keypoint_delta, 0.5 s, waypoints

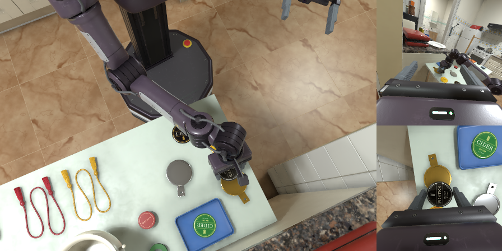R 121 907 94, 11 96 -26, -91 0 -41, 69. L 293 655 435, -22 7 -97, -96 -20 21, 110. Camera 1713, 0 97 25, 100 0 0

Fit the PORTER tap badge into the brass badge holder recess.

R520512461491504512500505516 L500500500500500500500500500
